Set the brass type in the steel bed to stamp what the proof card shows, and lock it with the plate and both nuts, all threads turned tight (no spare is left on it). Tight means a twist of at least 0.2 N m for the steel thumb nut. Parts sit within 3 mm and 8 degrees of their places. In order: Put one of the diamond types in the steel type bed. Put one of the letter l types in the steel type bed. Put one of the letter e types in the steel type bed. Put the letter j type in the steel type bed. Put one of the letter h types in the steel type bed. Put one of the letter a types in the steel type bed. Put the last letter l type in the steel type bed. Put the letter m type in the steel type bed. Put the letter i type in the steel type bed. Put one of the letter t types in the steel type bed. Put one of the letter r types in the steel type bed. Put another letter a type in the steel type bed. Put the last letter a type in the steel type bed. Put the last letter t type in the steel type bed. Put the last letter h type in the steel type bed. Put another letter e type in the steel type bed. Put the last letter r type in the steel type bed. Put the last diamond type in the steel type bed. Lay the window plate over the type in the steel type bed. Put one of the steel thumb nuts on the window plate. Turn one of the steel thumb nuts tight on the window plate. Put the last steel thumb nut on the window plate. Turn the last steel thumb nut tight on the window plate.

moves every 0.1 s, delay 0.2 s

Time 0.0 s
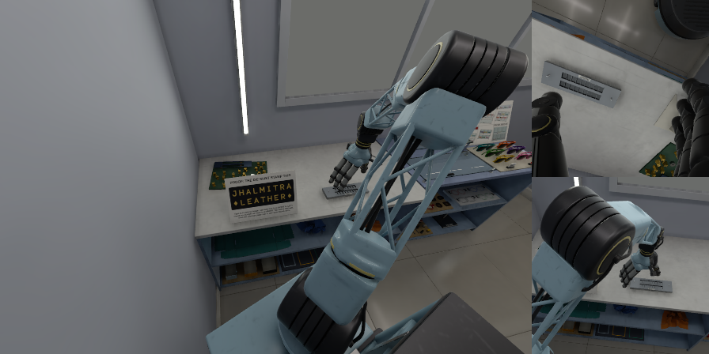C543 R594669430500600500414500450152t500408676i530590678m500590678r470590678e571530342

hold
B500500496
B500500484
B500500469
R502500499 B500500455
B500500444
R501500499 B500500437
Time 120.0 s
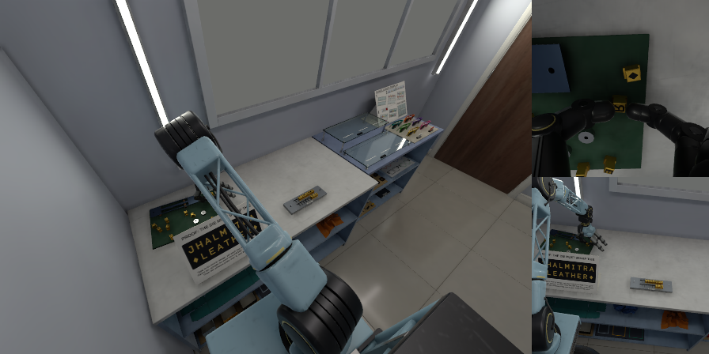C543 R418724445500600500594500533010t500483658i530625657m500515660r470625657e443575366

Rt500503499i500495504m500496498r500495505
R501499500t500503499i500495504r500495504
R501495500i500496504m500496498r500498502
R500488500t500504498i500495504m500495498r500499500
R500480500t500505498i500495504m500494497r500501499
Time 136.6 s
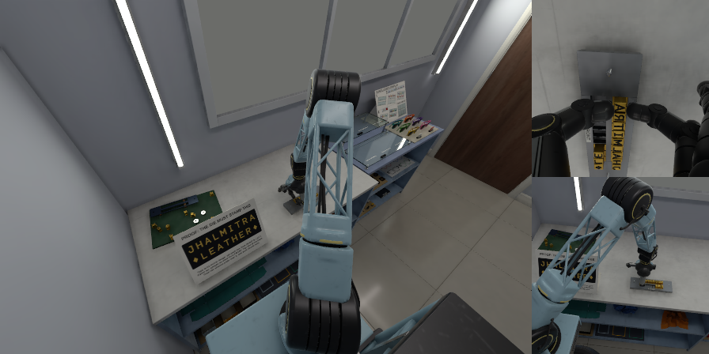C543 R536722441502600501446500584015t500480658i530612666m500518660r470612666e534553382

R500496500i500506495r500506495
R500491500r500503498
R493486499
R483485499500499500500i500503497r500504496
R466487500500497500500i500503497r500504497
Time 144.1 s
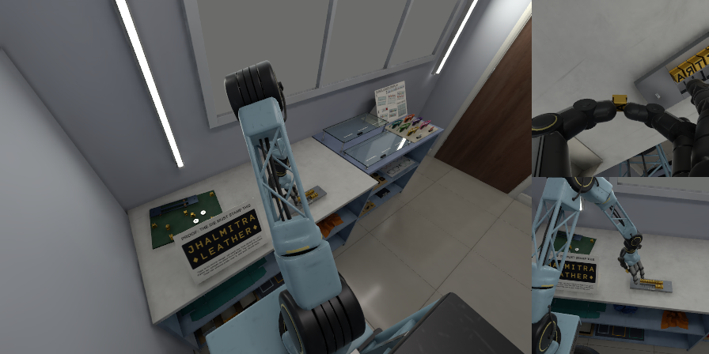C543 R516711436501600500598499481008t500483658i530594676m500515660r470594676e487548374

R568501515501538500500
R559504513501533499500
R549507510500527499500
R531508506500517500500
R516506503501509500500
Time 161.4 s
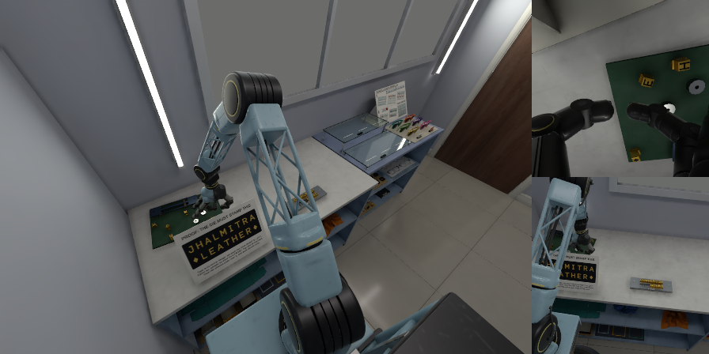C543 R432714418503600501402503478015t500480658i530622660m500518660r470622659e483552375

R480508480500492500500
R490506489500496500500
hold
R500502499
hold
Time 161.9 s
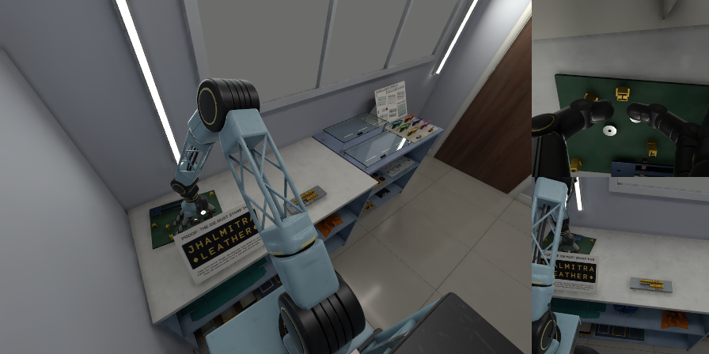C543 R416718404504600502410504457015t500480658i530622660m500518661r470622659e471554371

hold
R500506500500499501500
R500512499
R501513499
R500510500
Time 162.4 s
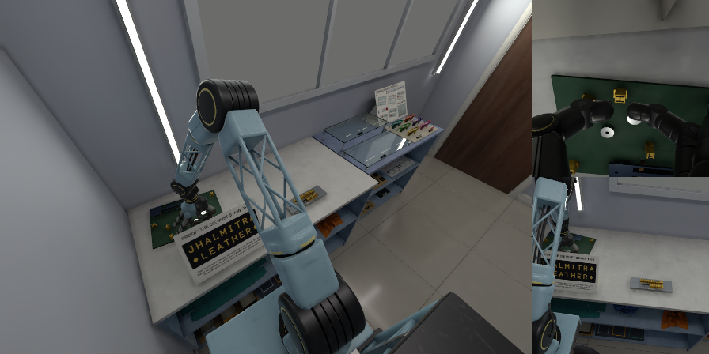C543 R416720404503600502410503456015t500480658i530622660m500518661r470622659e470556372

R500506500
R500503500t500502500i500503497m500498500r500503497
hold
R500500499t500505497i500502499m500492496r500501499
Rt500501500i500503497m500498500r500503497
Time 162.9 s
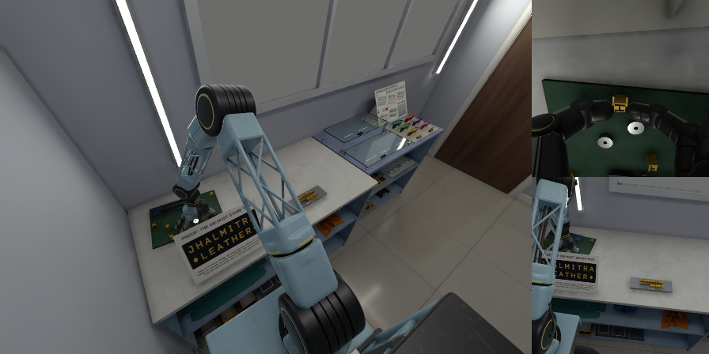C543 R416724403503600502410503456014t500480658i530622660m500518660r470622659e469558373

Ri500503497m500499500
Rt500502499i500499500m500496499r500502498
R500500500i500496503r500501499
R500495500t500503498i500495504r500500499
R500488500m500495498r500500499
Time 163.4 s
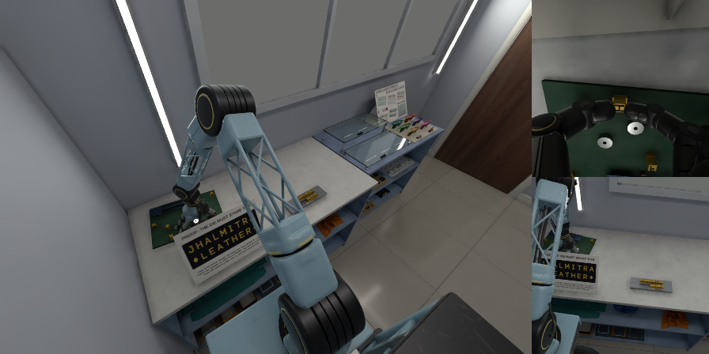C543 R416724403503600502410503456009t500482658i530623658m500514660r470621661e469558373

R500480500t500504498i500496503m500494497r500500499
R502476502t500505498i500495504m500493497r500502499
R508480508500503499500i500495504m500492496r500502498
R515486516499507500500t500506497i500495504r500502499
R528491528499512500500i500493505m500490495r500498501
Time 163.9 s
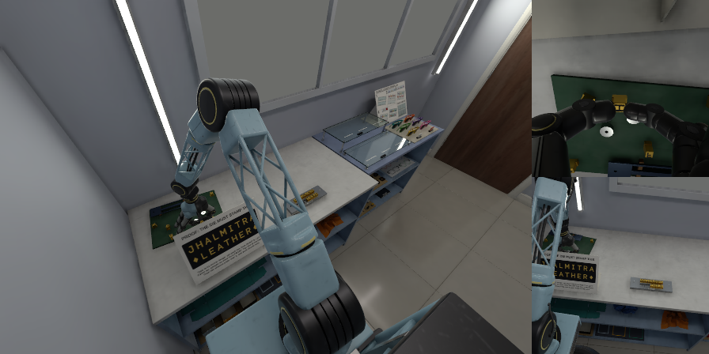C543 R416715404503600502410503457008t500482658i530616664m500514660r470616665e473552371

R542493538499517500500t500507497i500492505r500494505
R550496541500520501500t500507496i500492505m500489494r500492505
R554499540500521501500t500508496i500492504m500488494r500492505
R557500537500521500500i500492504m500489495r500494504
R559500534500520500500t500507496i500492504m500490495r500492505
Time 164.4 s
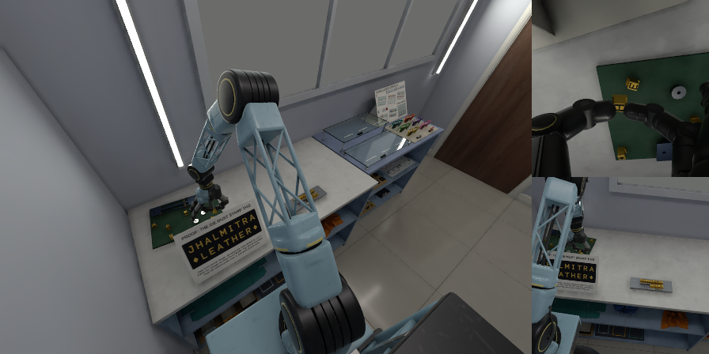C543 R436712421502600501401502484008t500482658i530606671m500514660r470610669e488550376

R560499529500520500500t500506496i500494503m500491495
R562499526500520500500t500505497m500492496r500496502
R564500522501520500500i500497501m500493496r500498501
R564500519501520500500t500504497i500498501r500498501
R565500515500520500500m500494497r500497501
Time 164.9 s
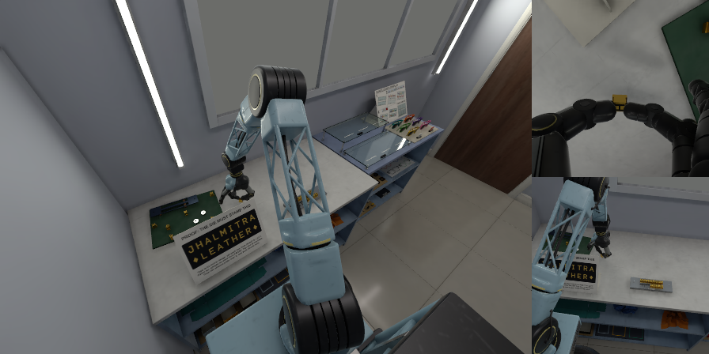C543 R465711435502600499402502518008t500483658i530597675m500514660r470601674e501550379

R566500512500519501500t500504498i500501500r500498501
R567500509500519500500
R567500507500518500500r500498501
R566500504500518500500e538499498
R568500502501517500500e538499497
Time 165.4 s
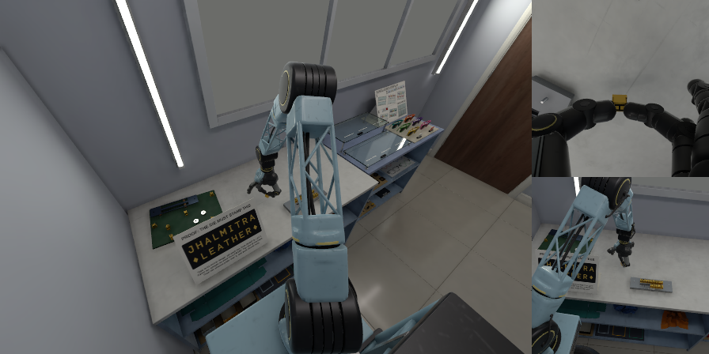C543 R500712443501600499415501552008t500482658i530596676m500514660r470599675e519549380

R568500499501517500500e535499495
R564502497500516500500e532500496
R557505496500514500500e528503497
R548507496500512500500e523504499
R530507496500508500500
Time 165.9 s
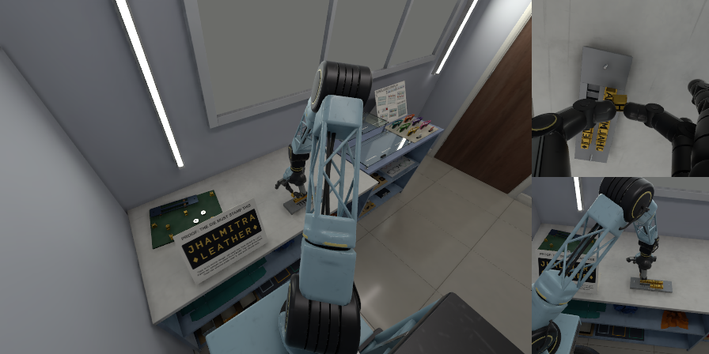C543 R535712443500600500436500577008t500482658i530596676m500514660r470597676e539548378

R514505498
R505503499500501499500
hold
hold
hold
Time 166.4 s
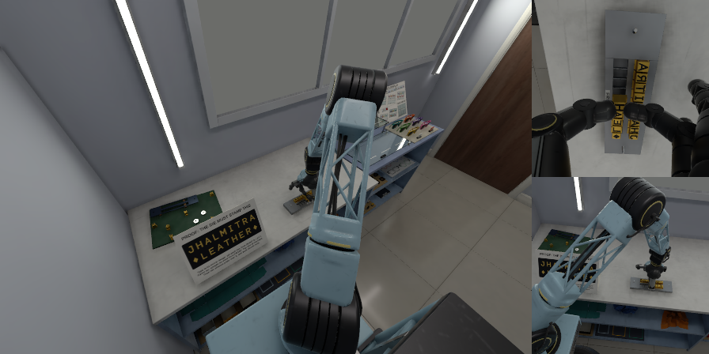C543 R550715441500600500446500584008t500482658i530596676m500514660r470597676e546550378

R499501500
R499503500501500500500
R500505499
R500505499501500500500
R500505500
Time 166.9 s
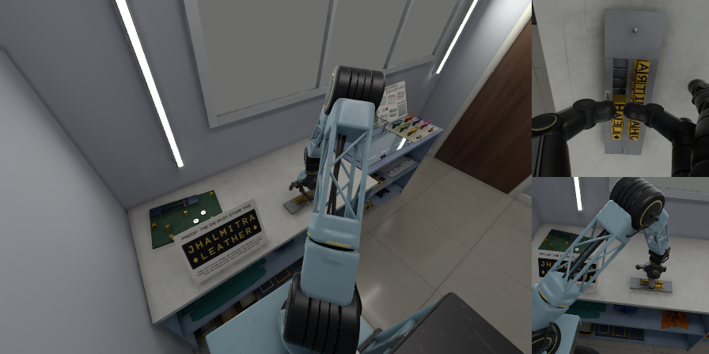C543 R550716441500600501446500584008t500482658i530596676m500514660r470597676e545551378

R500506500
R500506499
R500506499
R499506500
R499505501
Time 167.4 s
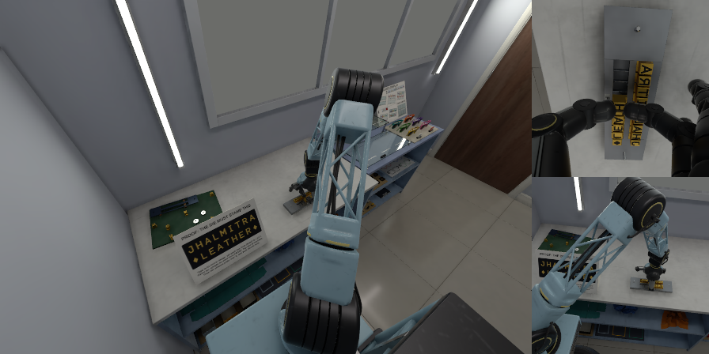C543 R550719441500600501446499584008t500482658i530596676m500514660r470597676e546552379

R500505500
hold
R500501500
hold
hold
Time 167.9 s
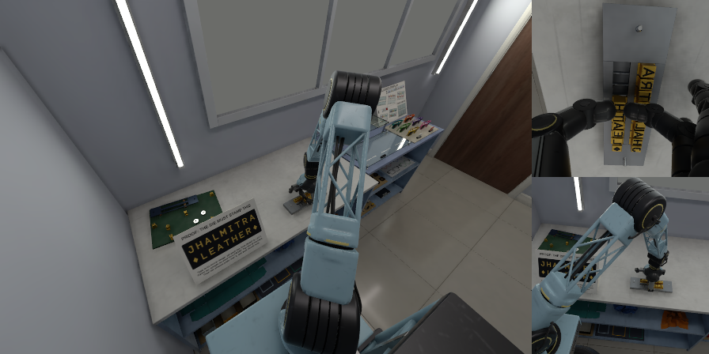C543 R550722441500600501446499584008t500482658i530596676m500514660r470597676e546554381

Rt500502499m500497498
Rt500501500m500499500
Rt500499500m500501500
hold
Rt500498500m500502500
Rt500498500m500502500
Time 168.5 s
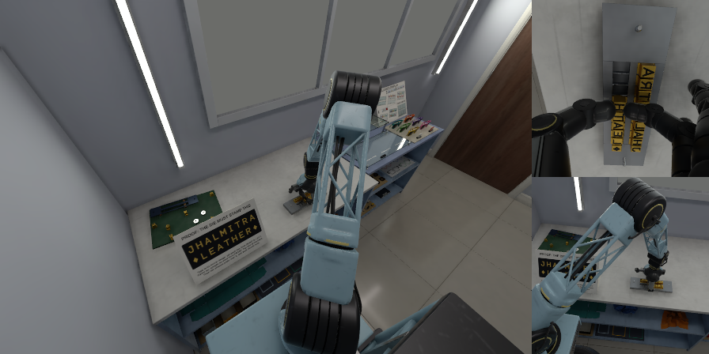C543 R550722441500600501446499584009t500482659i530596676m500514660r470597676e546554381

Rt500497500m500504500
Rm500504501
Rm500504501
hold
R500498500m500503501
R500492500
R495488500i500504498r500503498
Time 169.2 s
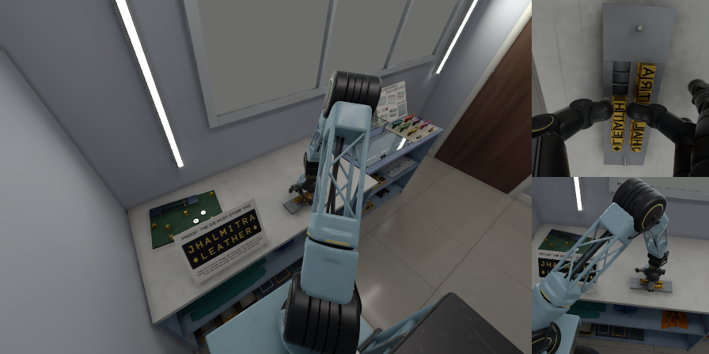C543 R550722441500600501446499584015t500479659i530596676m500518660r470597676e546554381

R486488499500499500500t500501500i500515492m500499500r500515491
R471490498500496500500i500517490m500499499r500519488
R453491498500493500500i500516490r500516490
R441492497500492500500i500515489m500499499r500513491
R435495496500491500500i500511491r500510492
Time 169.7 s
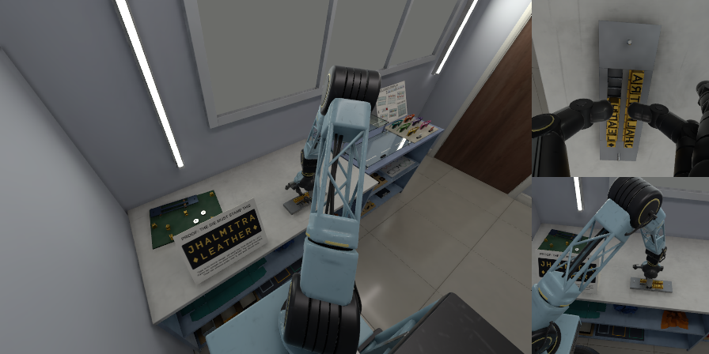C543 R544717441500600501444499583017t500479658i530608669m500519661r470609669e542550379

R434498495500490500500t500500499i500507494r500507494
R434499494500490500500
R433500493499489500500i500502498
R433500492499488500500r500501499
R434500491500488500500i500501499
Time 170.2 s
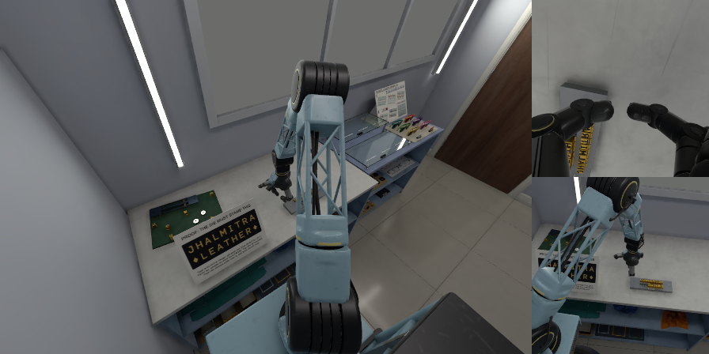C543 R507714438500600502429499571015t500480658i530623658m500518660r470624658e518548379

R435499488500487500500
R435500486500486500500
R436500485500485500500
R436500483500484501500
R437500480500482501500
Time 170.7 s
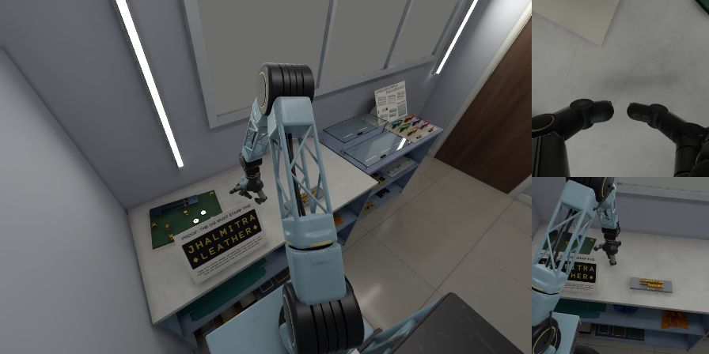C543 R471714433500600501414500551015t500480658i530625657m500518660r470624657e498549377

R439500477500480500500
R440500473500479500500
R445501471500478500500
R455504472499480500500
R467507477499484500500
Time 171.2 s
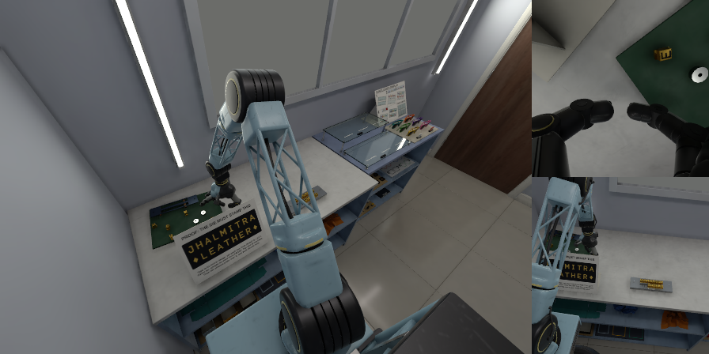C543 R441715423500600501402500521015t500480658i530625657m500518660r470624657e485550375

R482509486500490501500
R492508493500495501500
R498504498
hold
hold
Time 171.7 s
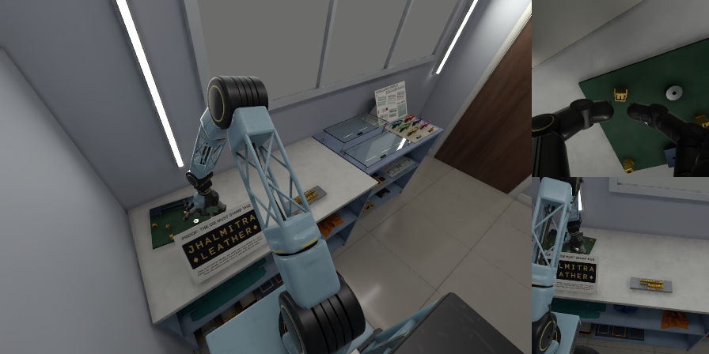C543 R426718413500600500400500496015t500480658i530625657m500518660r470624657e476554374

hold
R501506500500501500500
R501511499
R500513499500501500500
R500510499
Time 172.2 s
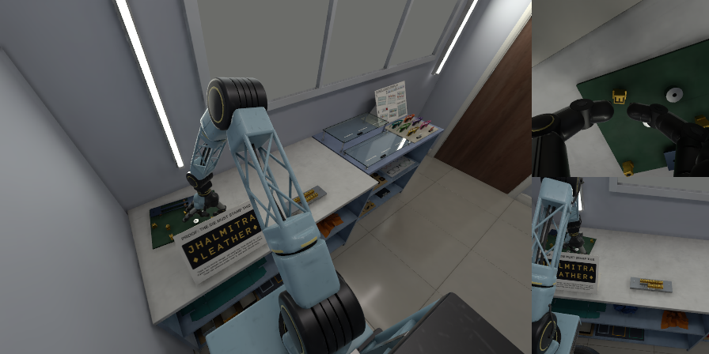C543 R426721413500600500400500497015t500480658i530625657m500518660r470624657e475555374

R500506499
R500503500t500501500m500498500
Rt500505500m500495500
hold
Rt500501500i500500501m500497499
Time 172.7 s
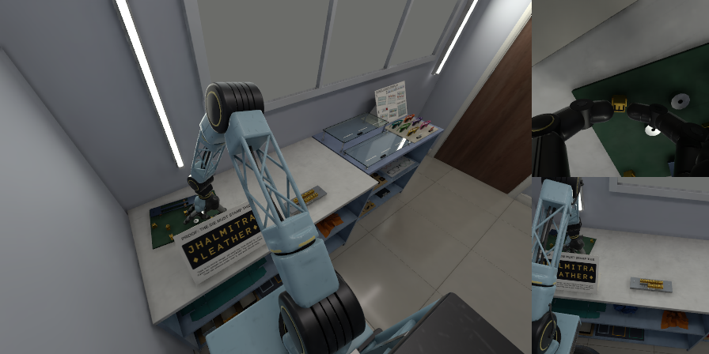C543 R426724413500600500400500497014t500480658i530625657m500518660r470624657e474557375

Rt500501499i500497503m500497498r500497503
Rt500503498i500495505m500495497r500495504
R500499500i500494505m500496498r500494505
R500494500r500494504
R500488500t500504498m500495498r500495504
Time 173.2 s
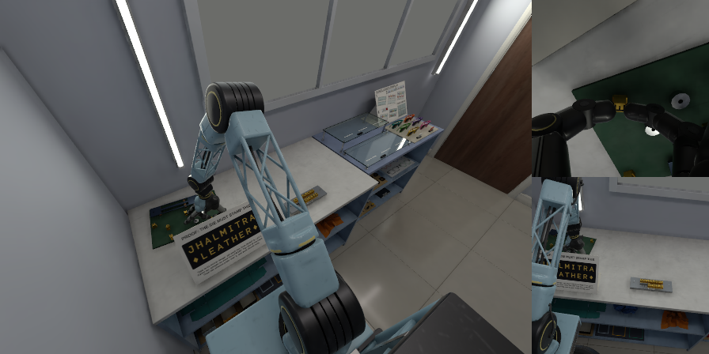C543 R426724413500600500400500497009t500482658i530622660m500514659r470621660e474557375

R500481500i500496503m500494498r500495504
R501477501500501500500t500505498i500494504m500493497r500496503
R508479506500504500500t500506497i500494504m500492496r500496503
R517483513500509500500i500494504m500491496r500495503
R532491522499516500500t500507496i500495504m500490495r500495504
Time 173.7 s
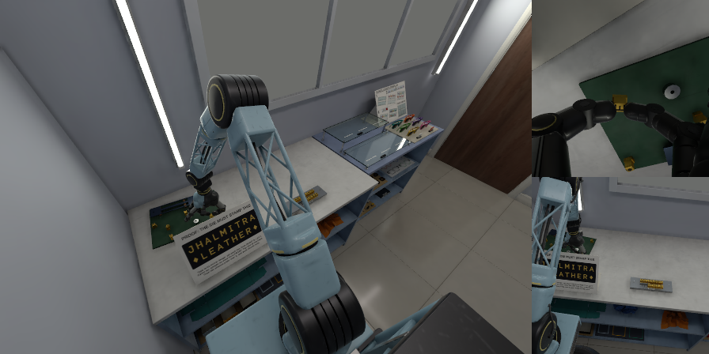C543 R426715413500600500400500498008t500483658i530614665m500514660r470614666e477552373

R545496529499521500500i500494504m500489495r500494504
R555499530500523500500t500508496i500493504m500488494r500493504
R559499527500522500500m500487493r500494503
R560499521500519500500i500493504m500488494r500493504
R562500519500517500500i500492504m500489495r500493504
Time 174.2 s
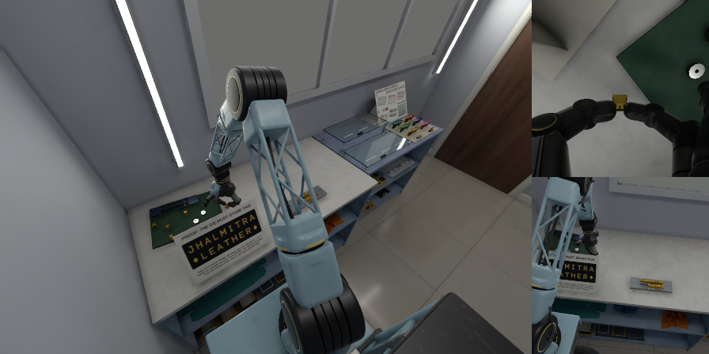C543 R448712426500600500405500532008t500483658i530605671m500514660r470605671e487549374

R562500516500516500500t500507496m500490495r500493504
R563500514500515499500t500506496i500495502m500491495
R564500511500513499500t500505497i500497501m500492496r500497501
R564500510500512500500i500498501m500493496
R565499509500512500500t500504497r500499500
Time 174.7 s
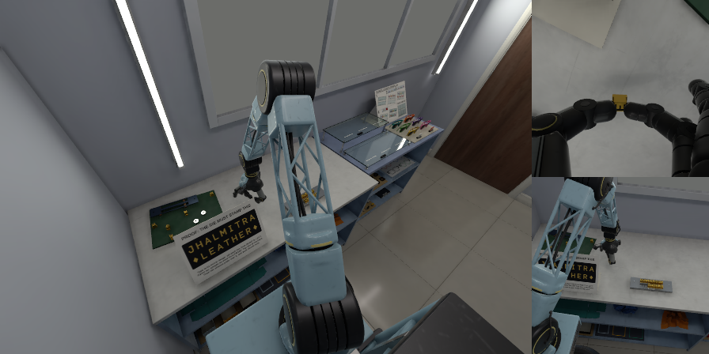C543 R481712434500600500419500559008t500483658i530596675m500514661r470597676e504546376

R565500508500512499500m500494497
R564500506500511499500t500504498
R563500505500510500500i500501500r500501500
R564502504500509500500
R563504503500509500500
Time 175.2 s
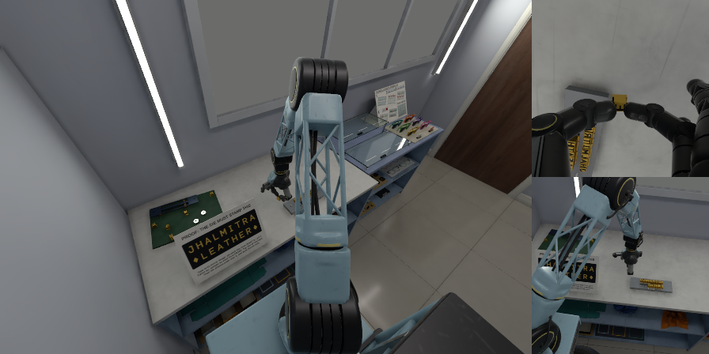C543 R516712438500600500434500575008t500483658i530595676m500514661r470595676e523546377

R556506503500508500500
R546506502500506499500i500499500r500499500
R529505500500504499500
R514504500
hold
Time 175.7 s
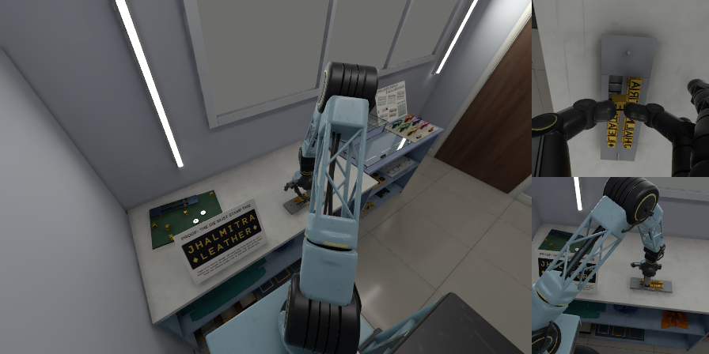C543 R544714439500600500445500584008t500483658i530595676m500514661r470595676e540548377

hold
hold
hold
hold
R500500500
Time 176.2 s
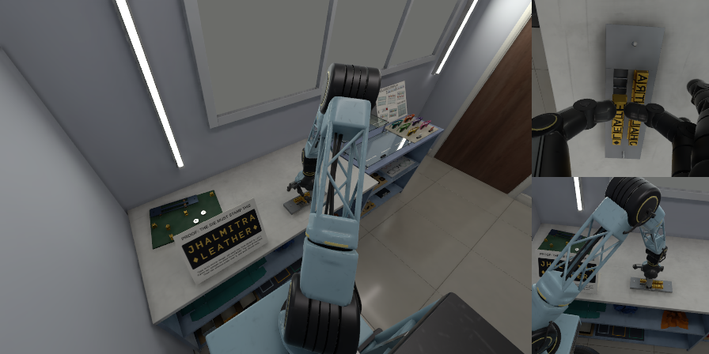C543 R547715439500600500446500584008t500483658i530595676m500514661r470595676e542549378

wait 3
R499501500501500501500
R499504499502501501500
R500505499503501501500
R500505499503500501500
R500505499
R500506499
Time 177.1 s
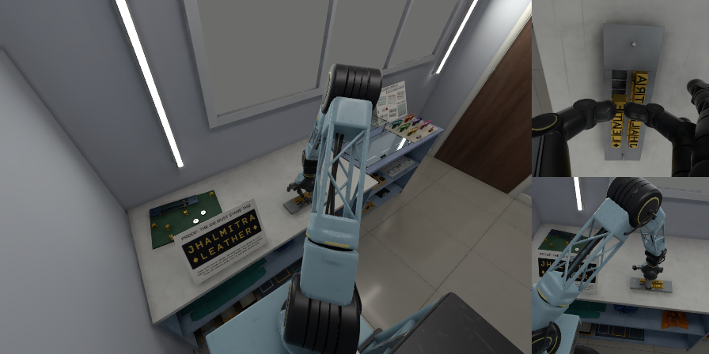C543 R547717439499600503447497584008t500483658i530595676m500514661r470595676e543549378

R499506500
R500505500
R500505500
R500506500
hold
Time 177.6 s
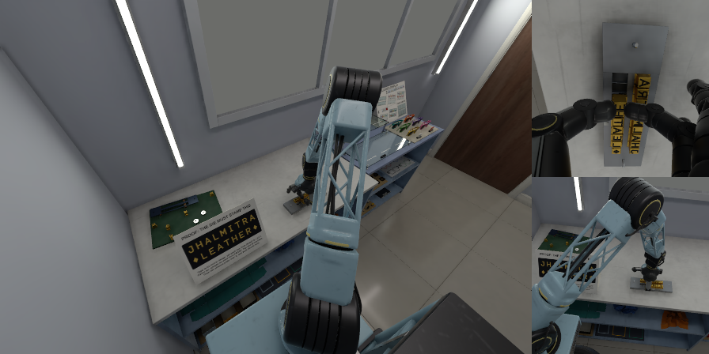C543 R547720439499600504446496584008t500483658i530595676m500514661r470595676e544551379

R499502500
hold
hold
R500500500
Rt500502499m500497499
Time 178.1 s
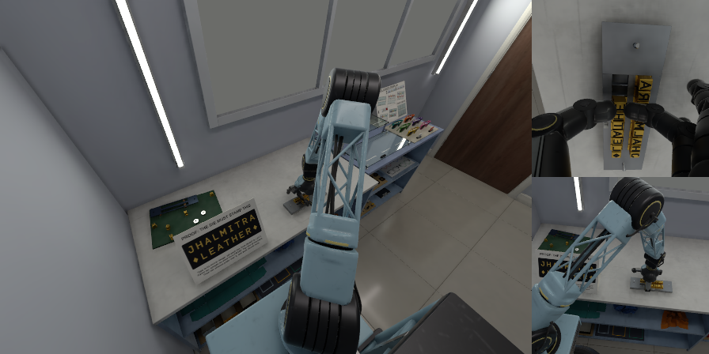C543 R546722439499600504446496584008t500483658i530595676m500514661r470595676e544552380

Rt500499500m500500501
Rm500501500
hold
Rt500498500m500502499
Rt500498500m500503500
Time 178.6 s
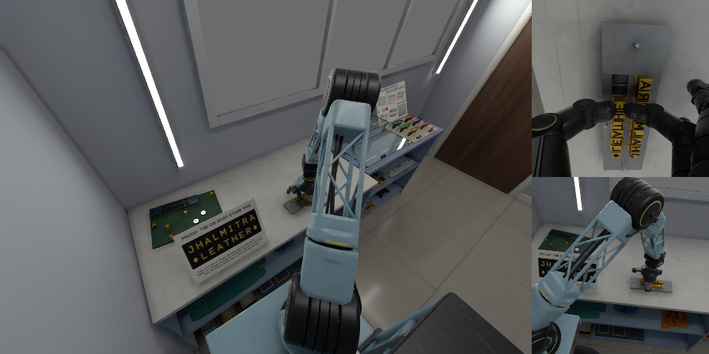C543 R546722439499600504446496584009t500482658i530595676m500515661r470595676e544552380

Rt500497500i500511494m500503500r500511494
Rt500498500i500517491m500502500r500517491
Ri500517490r500517490
Ri500513491r500513491
R500496500i500508494r500508494
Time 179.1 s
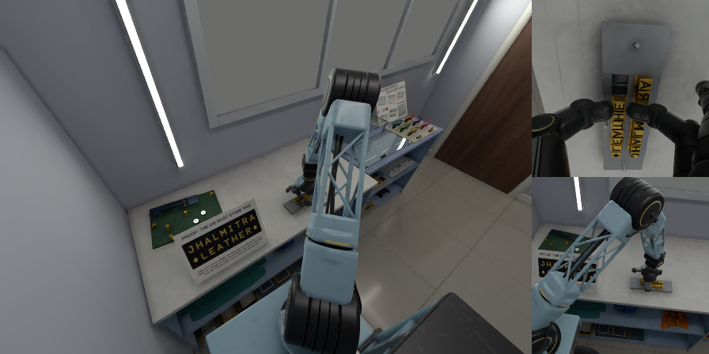C543 R546722439499600504446496584015t500480658i530610668m500518661r470610668e544552380

R500491500
R493488501i500505496r500505496
R483488502i500506496r500506496
R466489505i500506496r500506496
R449490507i500504497r500504497
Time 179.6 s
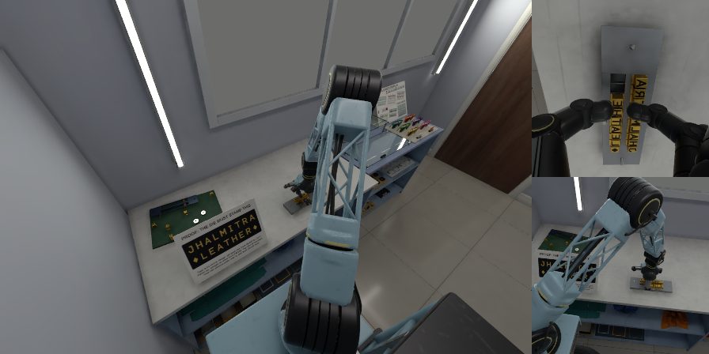C543 R544718439499600504446496584015t500479658i530619661m500518661r470619662e543550378

R436494507500499500500
R431497505i500501499r500501499
R430499502
R430500500501499501500
R430500497r500502498
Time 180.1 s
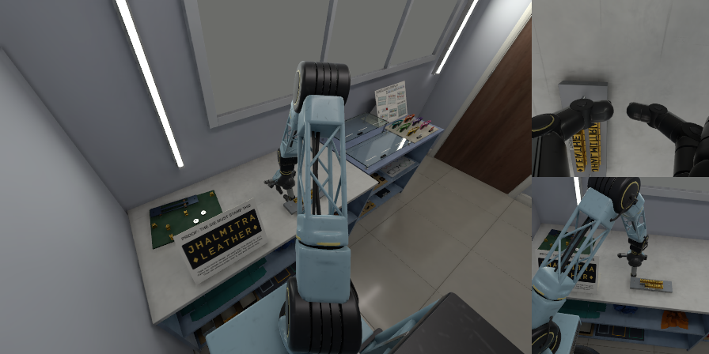C543 R511714442499600504446496584015t500479658i530623658m500518661r470623658e520548379

R431500494i500502498
R431500491500499501500
R431500487
R432500484501499501500
R433500481
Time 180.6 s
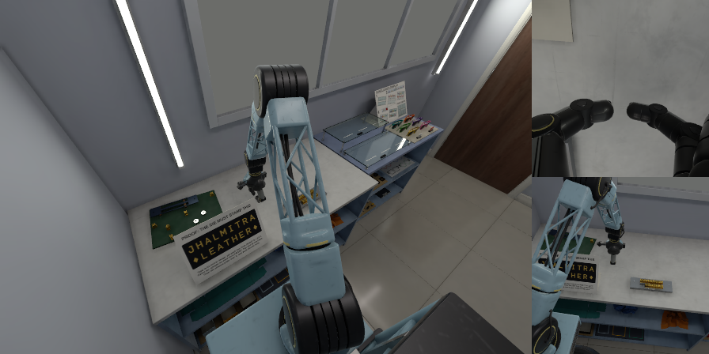C543 R477714440497600505445495583015t500479658i530623659m500518661r470623659e502549378

R434500478500499500500
R435500475500498500500
R436499472501498501500
R437499469
R439499467e465502479
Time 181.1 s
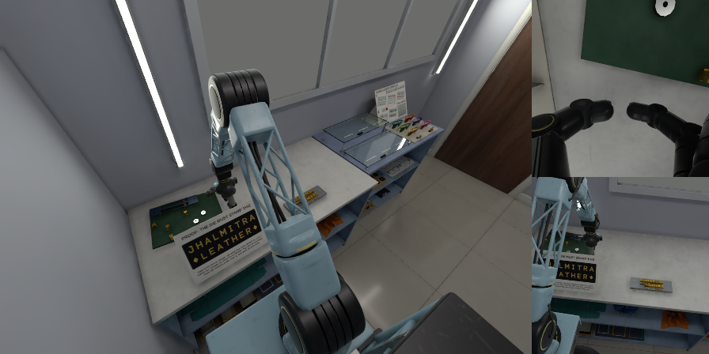C543 R438715428497600506443494582015t500479658i530623659m500518661r470623659e474550369

R441500464500499501500
R442500462
R443500460501499501500
R444500458
R446500457
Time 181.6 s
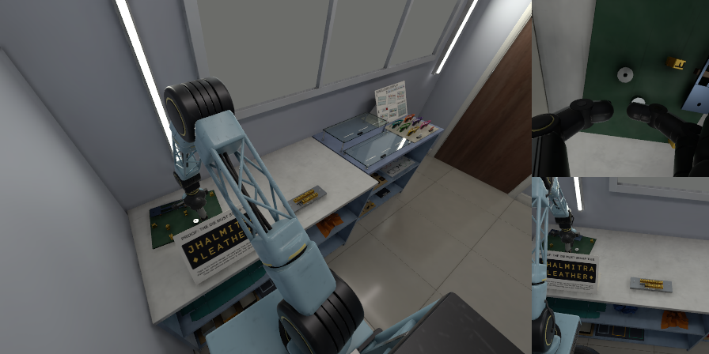C543 R409714411496600506442493581015t500479658i530623659m500518661r470623659e458551359

R452503459500498501500
R459507464
R472509474
R484508486
R494505494
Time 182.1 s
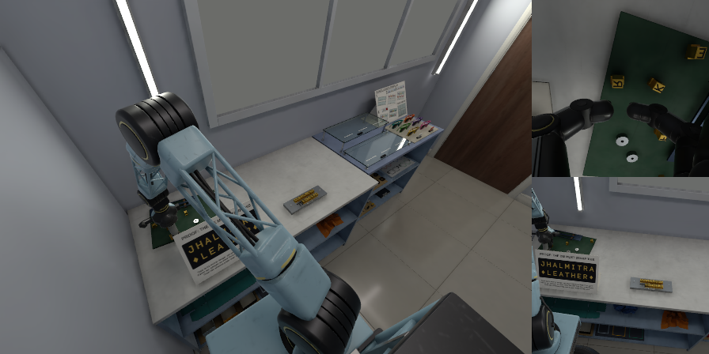C543 R382717390495600507441492580015t500479658i530623659m500518661r470623659e439555343

hold
hold
hold
hold
hold
R501506502
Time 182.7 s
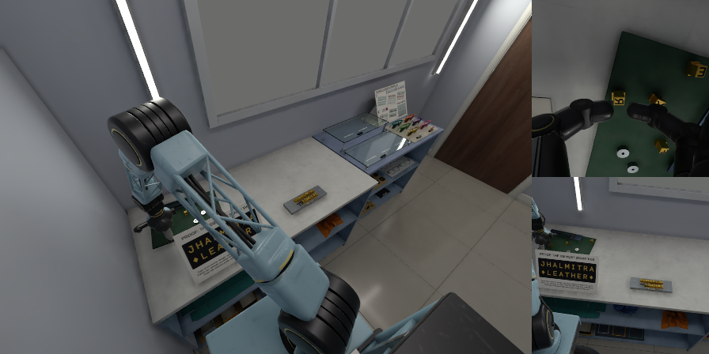C543 R381718388495600507441492580015t500479658i530623659m500518661r470623659e438556343

R501512503
R501513502
R500509500
R500506499501500500500
R500504500t500502500i500502498m500498500r500502498
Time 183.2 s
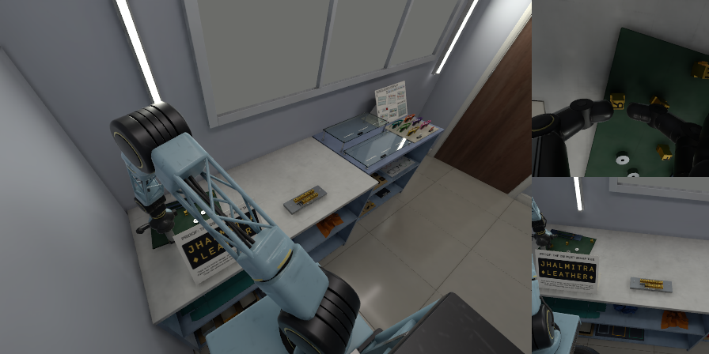C543 R381723389495600506441492580015t500479658i530623659m500518661r470623659e436559345

Rt500505500m500495500
Rt500505498i500501499m500493497r500501499
Rt500502498i500499500m500496497r500499500
R500499500t500503498m500495497r500499501
R500494500i500499500
